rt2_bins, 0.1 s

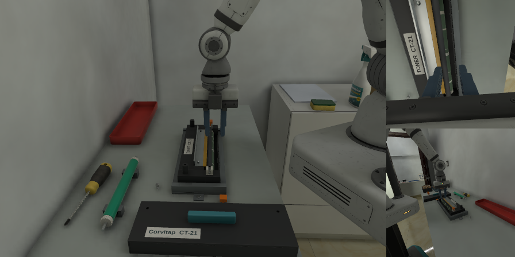R 272 353 99, -1 0 -100, -46 -89 1, 28. Base. Camera -323 661 422, 84 -35 -43, -39 -92 -2

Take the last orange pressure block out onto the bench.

0 148 120 128 128 128 128 190 128 128 128
